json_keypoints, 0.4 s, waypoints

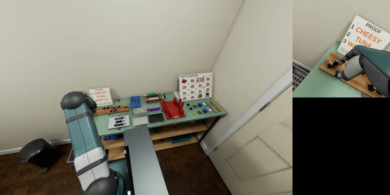R 255 -650 64, 28 -3 -96, -11 -99 0, 11, tips 15 28 124, 16 65 125, 6 43 74. Base. Head -105 41. Camera -82 92 797, -20 -73 -66, -97 26 0
{"arm": {"points": [221.3, -647.2, 179.4, 256.3, -635.1, 64.2, 253.0, -665.9, 64.1], "thumb": [15.1, 28.4, 124.3], "index": [15.6, 65.2, 125.4], "middle": [6.4, 43.4, 73.8]}, "base": [0.0, 0.0, 0.000], "head": [-1.834, 0.721]}

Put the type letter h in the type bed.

{"arm": {"points": [248.2, -665.1, 172.7, 282.3, -652.7, 57.3, 279.9, -683.5, 57.4], "thumb": [15.2, 28.5, 124.4], "index": [15.5, 65.1, 125.4], "middle": [6.4, 43.8, 73.1]}}
